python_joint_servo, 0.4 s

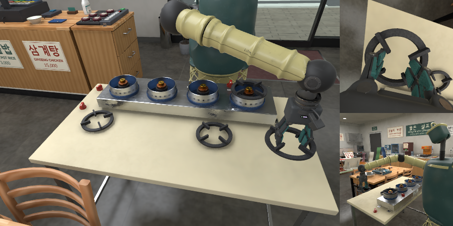R joints 107 -4 70 67 -66 -78 66, 796 268 134, 1 0 -100, -1 -100 0, 61. Torso joints 523. Base. Camera 1365 29 665, -75 -22 -62, -23 97 -6
arm.servo_j([1.863, -0.072, 1.228, 1.167, -1.157, -1.363, 1.154])
arm.gripper.move(0.061)
torso.move(0.523)
base.move(0.000, 0.000, 0.000)

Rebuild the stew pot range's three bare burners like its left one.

arm.servo_j([1.945, 0.105, 1.251, 1.478, -1.160, -1.347, 1.276])
arm.gripper.move(0.051)
torso.move(0.522)
